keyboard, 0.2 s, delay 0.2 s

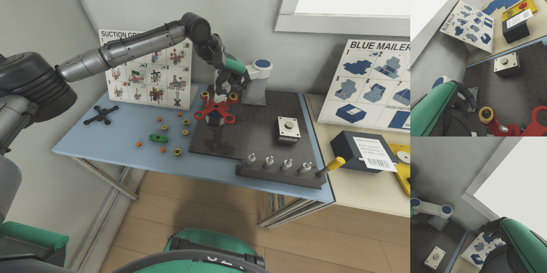R 289 -17 289, 1 100 0, 19 0 98, 96, tips 15 -12 123, 21 106 124, 4 106 125, -13 107 122, -28 104 102. L 78 317 420, 0 100 3, -95 1 -32, 20, tips 17 -22 106, 17 -71 107, 7 -45 64, -10 -42 57, -22 -41 52. Base. Head 11 45. Camera 481, -2 80 60, 100 3 0

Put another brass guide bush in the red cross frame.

L> a42 r15 w6 q2 z13 middle -1 0 4 ring 0 0 2 little 1 0 3
